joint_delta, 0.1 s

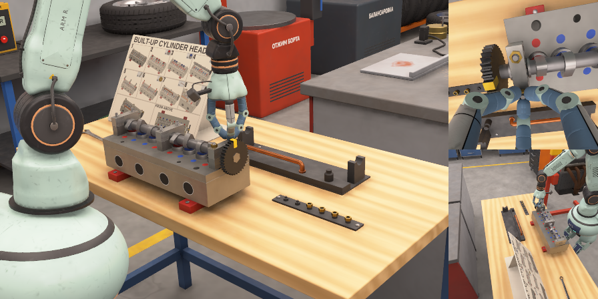R joints 34 6 123 7 43 -76, 302 -207 165, 1 -1 -100, 79 61 0, 6, tips 0 -12 146, 9 5 145, -9 6 146. Torso joints 244. Base. Camera -793 -885 655, 78 50 -38, 51 -86 -6

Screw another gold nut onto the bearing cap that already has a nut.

R502503499505502789494t500508496i491495495m511492493 B500500500
